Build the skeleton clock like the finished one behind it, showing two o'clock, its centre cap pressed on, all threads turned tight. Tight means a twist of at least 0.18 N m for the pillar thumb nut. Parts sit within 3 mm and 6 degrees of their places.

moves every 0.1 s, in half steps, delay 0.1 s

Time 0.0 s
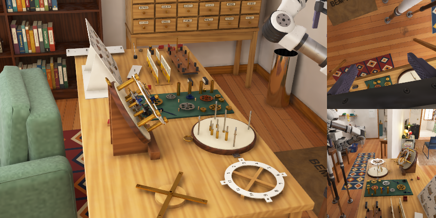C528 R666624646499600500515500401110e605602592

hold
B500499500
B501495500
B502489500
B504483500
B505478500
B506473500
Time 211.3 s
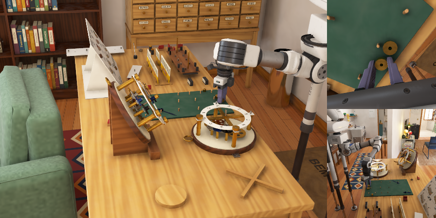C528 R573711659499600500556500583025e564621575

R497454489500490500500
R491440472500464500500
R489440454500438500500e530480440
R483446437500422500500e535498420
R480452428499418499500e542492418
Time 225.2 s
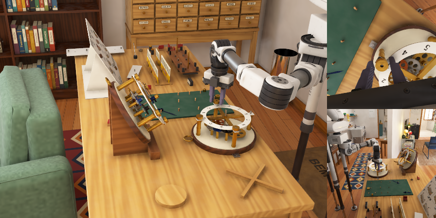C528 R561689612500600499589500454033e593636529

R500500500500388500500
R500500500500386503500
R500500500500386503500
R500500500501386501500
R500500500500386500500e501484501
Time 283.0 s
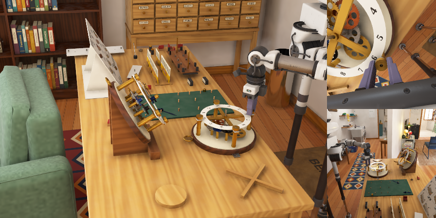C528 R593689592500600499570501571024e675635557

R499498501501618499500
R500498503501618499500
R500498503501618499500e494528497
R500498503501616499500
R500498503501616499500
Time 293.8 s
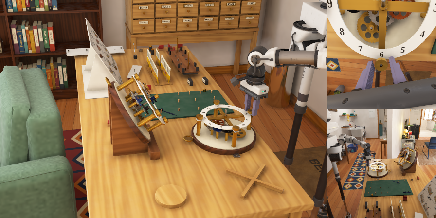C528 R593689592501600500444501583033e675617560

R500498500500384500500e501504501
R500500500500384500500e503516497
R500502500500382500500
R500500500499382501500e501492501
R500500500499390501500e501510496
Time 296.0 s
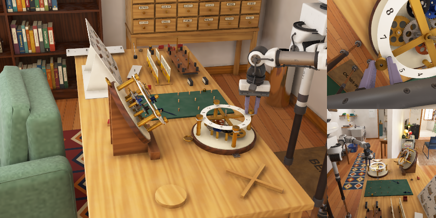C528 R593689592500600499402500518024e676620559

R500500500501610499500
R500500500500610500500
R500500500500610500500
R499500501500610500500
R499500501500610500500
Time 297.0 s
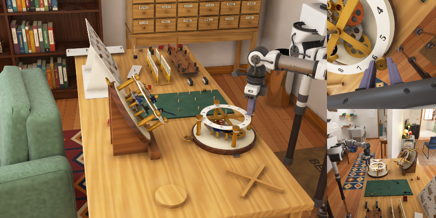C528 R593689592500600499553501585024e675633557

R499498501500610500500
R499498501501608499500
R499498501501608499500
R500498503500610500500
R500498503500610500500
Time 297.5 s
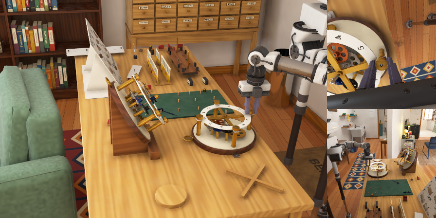C528 R593689592500600499600500495024e675639556

R500498503501610499500
R500498503501610499500
R500498503500610500500
R500498503500610500500
R500498503500610500500e501476501
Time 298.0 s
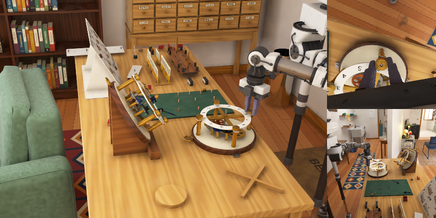C528 R593689592500600499560499420024e674643556

R500498503499610499500
R501498501499602499510
R501498501500566500509
R501498501500528500500
hold
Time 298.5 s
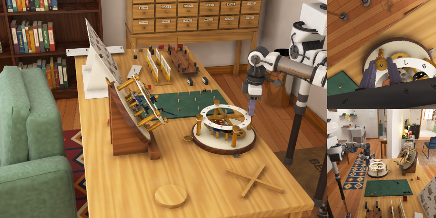C528 R593689592500600499486499401026e674641556

hold
hold
R500500500500492500500
R500500500500456500500
R500500500500416500500
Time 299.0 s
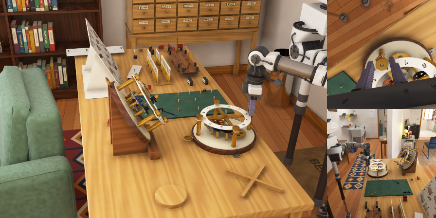C528 R593689592500600499490499401033e674641556

R500500500500394500500
R500500500500390500500
R500500500500388500500
R499500499500388500500
R500500500500388500500
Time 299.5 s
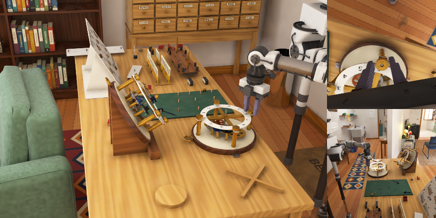C528 R593689592501600499581499441033e675635557

R500500500500390500500
R500500500499390501500
R500500500499390501500
R500500500500390500500
R500500500501388501500e502484504
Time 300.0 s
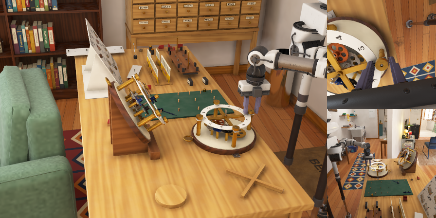C528 R593689592501600499594500534033e675629557

R500500500500388503500
R500500500500390500500
R500498500500390500500
R500498500500390500500
R500500500499388501500
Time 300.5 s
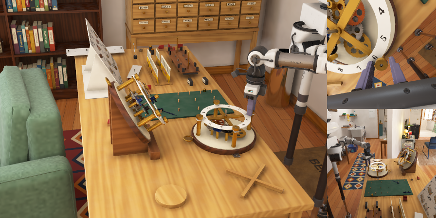C528 R593689592500600499533501594033e675625558

R500500500500388500500
R500500500500390500500e500478506
R500500500500390500500
R500500500499390501500
R500500500499388501500
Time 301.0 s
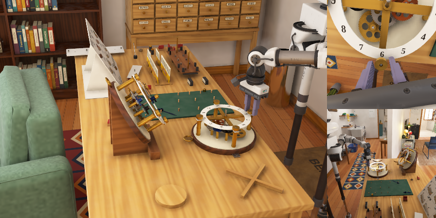C528 R593689592501600499439501579033e675618560

R500500500500388500500e501494501
R500500500500396500500e503514494
R499500499500434500500
R500500500500474500500
hold
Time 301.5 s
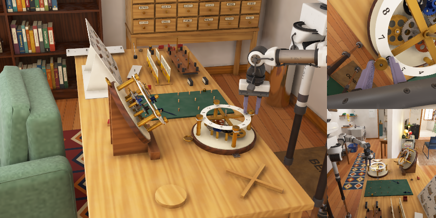C528 R593689592501600499401501513033e675616561

R500500500500500500467
hold
hold
hold
hold
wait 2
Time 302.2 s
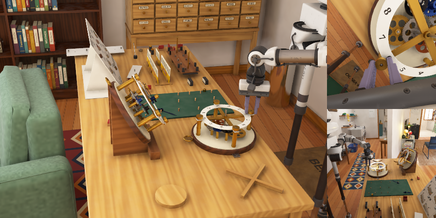C528 R593689592501600499401501512024e675616561

hold
R500500500500544500500
R500500500500590500500
R500500500500612500500
R500500500500614500500
R500500500500614500500
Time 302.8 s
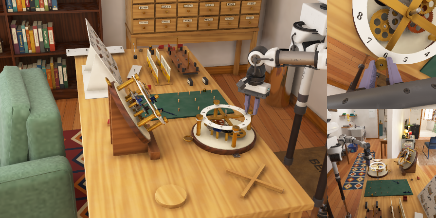C528 R593689592500600499432501574024e676621559

R499500501501614499500e498536490
R499500501501614499500
R499500501501614499500
R499500501500614500500
R499500501500614500500
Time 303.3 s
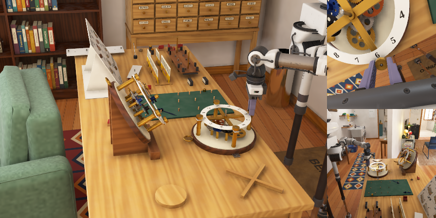C528 R593689592500600499517501599024e675627558

R499500501501614499500
R499500501501614499500
R499500501501614499500
R499500501501610499500
R499500501501592499500
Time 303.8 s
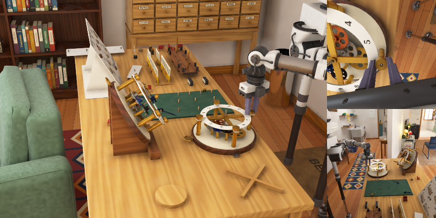C528 R593689592500600499592500539024e675633557

R500500503501572499500
R500500503501562499500
R500500503501560499500
R500500500500562500500
R499500499500558500500
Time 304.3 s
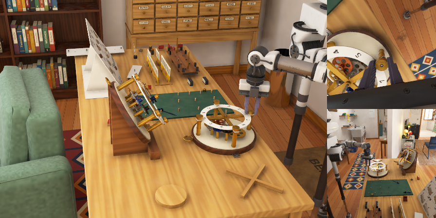C528 R593689593501600499598499478026e675636556

R499500499500538500500
hold
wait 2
R499500501500500500510
R499500501500500500507
hold
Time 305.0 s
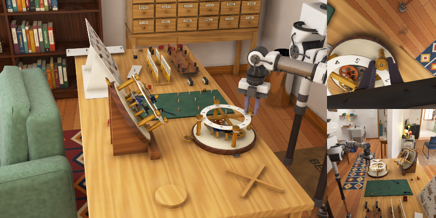C528 R593689592501600499591499458026e674637556

hold
hold
hold
R501500499500476500500
R501500499500434500500
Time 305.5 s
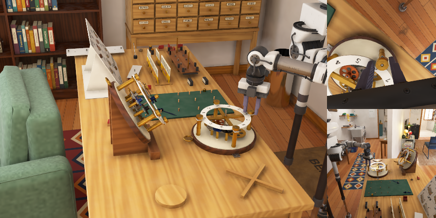C528 R593689592501600499591499459033e674637556

R500500500500426500467e503494500
R500500500500456500500
hold
hold
hold
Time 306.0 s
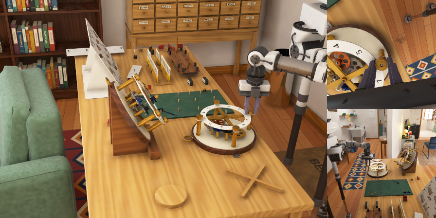C528 R593689592501600499600499496024e675636556

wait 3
R500500500500506500500
R500500500500510500500
R500500500500514500500
R500500500500516500500
R500500500500516500500
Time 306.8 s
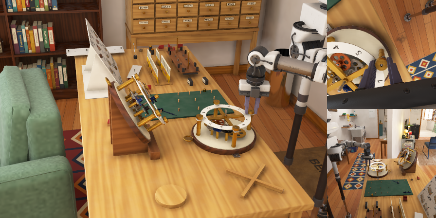C528 R593689592501600499600499491024e675636556

R500500500500516500500
R500500500500516500500
R500500500500514500500
R499500501500514500500
R499500501500516500500
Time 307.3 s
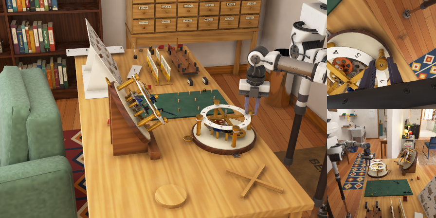C528 R593689592500600499598499480025e675637556

R500500500500516500500
R500500500500514500500
R500500500500514500500
R500500500500514500500
R500498500500514500500
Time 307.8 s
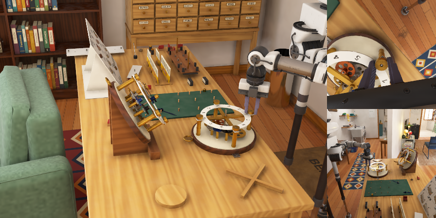C528 R593689592500600499595499469026e675638556

R500498500500514500500
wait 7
R500498500500502500510
R500498500500502500507
hold
hold
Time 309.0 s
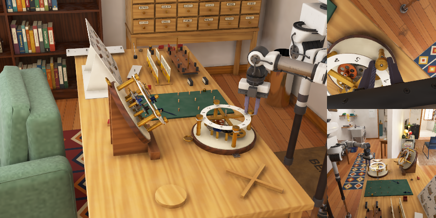C528 R593689592500600499593499463026e675638556

hold
hold
R500500500500480500500
R500500500500440500500
R500500500500430500467
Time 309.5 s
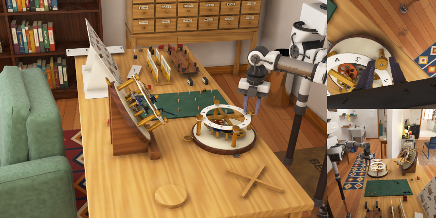C528 R593689592500600499596499472033e675637556

R500500500500458500500
hold
hold
hold
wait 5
R499502501500504500500
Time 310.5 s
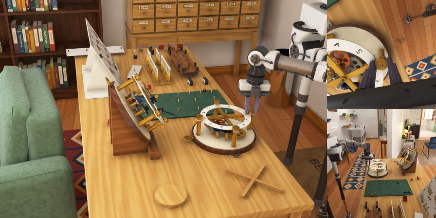C528 R593689592500600499600499498024e675636557

R499502501500506500500
R500502500500508500500
R500502500500508500500
R500502500500510500500
R499502501500510500500
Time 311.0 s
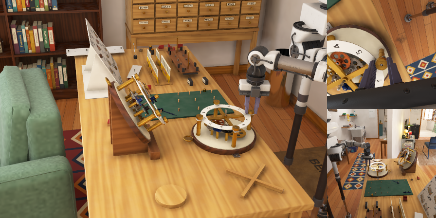C528 R593689592500600499600500495024e675636557

R499502501500512500500
R499502501500512500500
R500502500500510500500
R500502500500510500500
R500502500500510500500
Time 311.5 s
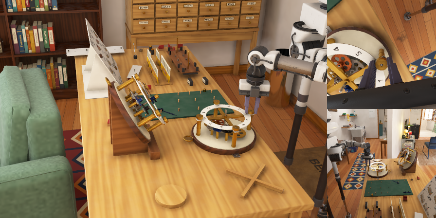C528 R593689592500600499599499488024e675636556

R500502500500512500500
R500502500500512500500
R500502500500510500500
R499502501500510500500
R499502501500510500500
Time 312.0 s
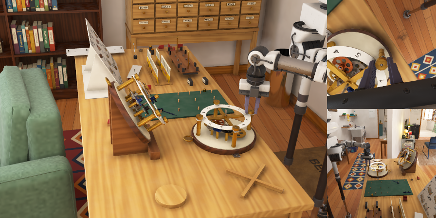C528 R593689592500600499598499482025e675636556

R500502500500510500500
R500502500500510500500
R500502500500510500500
R500502500500510500500
R500502500500510500500
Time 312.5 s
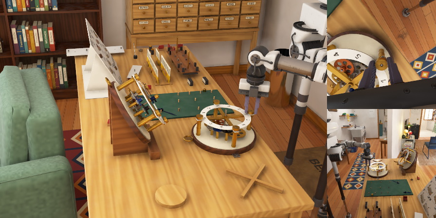C528 R593689592500600499597499476025e675637556

R500502500500510500500
R500502500500510500500
R500502500500510500500
R500502500500510500500
R500502500500510500500
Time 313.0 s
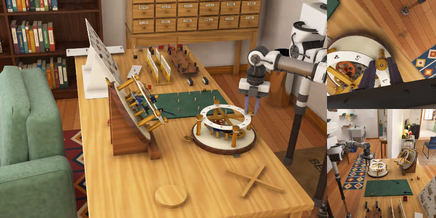C528 R593689592500600499595500470025e675637556

R500502500500510500500
R500502500500510500500
hold
hold
R500502500500502500510
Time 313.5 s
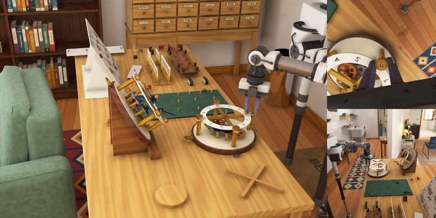C528 R593689592500600499593500464026e675637556

R500502500500502500507
hold
hold
hold
hold
R500500500500494500500
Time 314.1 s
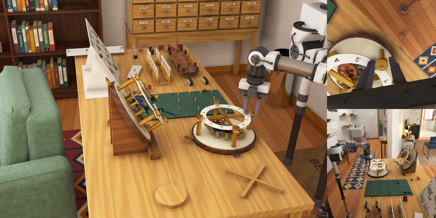C528 R593689592500600499593500464033e675638556

R499500499500466500500
R499500499500440500500
R500500500500450500500
R500500500500478500500
hold
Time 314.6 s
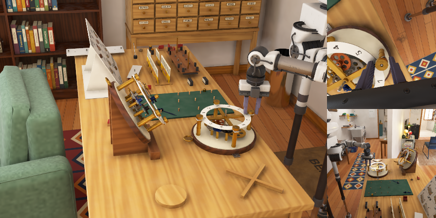C528 R593689592500600499600500494033e675636557

R500500500500500500467
hold
hold
hold
hold
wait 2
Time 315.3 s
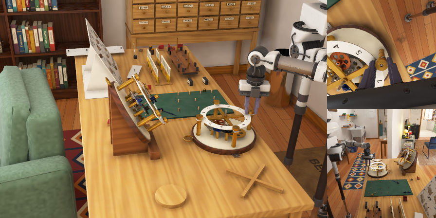C528 R593689592500600499600500495024e675636557

hold
R500500500500502500500
R500500500500504500500
R500500500500506500500
R499500501500508500500
R499500501500508500500
R500500500500508500500
R500500500500508500500
